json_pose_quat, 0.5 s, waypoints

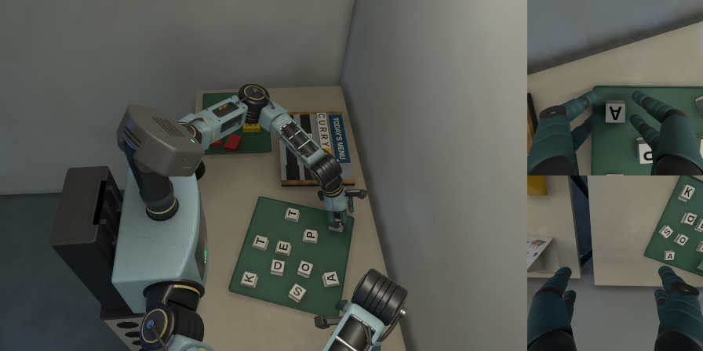R 427 -263 302, 0 0 -100, 0 100 0, 112, tips 19 -66 131, 19 66 131, -19 66 131, -19 -66 131. L 526 156 67, 35 -12 -93, -34 -94 0, 44, tips 19 30 131, 19 -30 131, -19 -30 131, -19 30 131. Base. Camera 225 -491 1162, 5 60 -80, 100 -8 0
{"right": {"position": [0.427, -0.263, 0.302], "rotation": [0.001, 0.000, -1.000, 0.001], "gripper": 0.112, "thumb": [0.019, -0.066, 0.131], "index": [0.019, 0.066, 0.131], "middle": [-0.019, 0.066, 0.131], "ring": [-0.019, -0.066, 0.131]}, "left": {"position": [0.526, 0.156, 0.067], "rotation": [0.031, 0.968, -0.168, 0.185], "gripper": 0.044, "thumb": [0.019, 0.030, 0.131], "index": [0.019, -0.030, 0.131], "middle": [-0.019, -0.030, 0.131], "ring": [-0.019, 0.030, 0.131]}, "base": [0.000, 0.000, 0.000]}

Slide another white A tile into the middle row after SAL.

{"right": {"position": [0.427, -0.262, 0.302]}, "left": {"position": [0.526, 0.155, 0.031], "rotation": [0.032, 0.966, -0.170, 0.189], "middle": [-0.019, -0.029, 0.131], "ring": [-0.019, 0.029, 0.131]}}
